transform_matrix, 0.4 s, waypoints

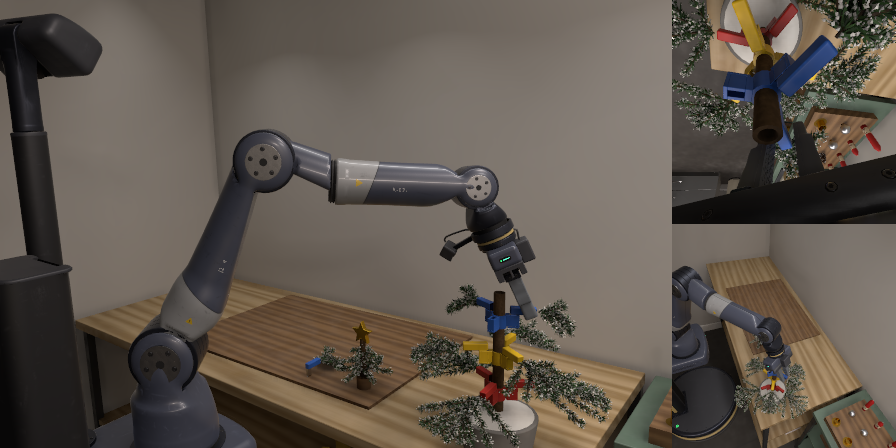R 437 -473 268, 19 -36 -91, 87 48 0, 22. Base. Camera -466 -814 590, 76 63 -18, 63 -77 -4
matrix: -0.444 0.875 0.194 0.437 0.799 0.484 -0.356 -0.473 -0.405 -0.003 -0.914 0.268; gripper: 0.022
base: 0.000 0.000 0.000

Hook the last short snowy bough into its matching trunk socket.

matrix: -0.442 0.875 0.195 0.437 0.799 0.484 -0.357 -0.472 -0.407 -0.001 -0.914 0.289; gripper: 0.030
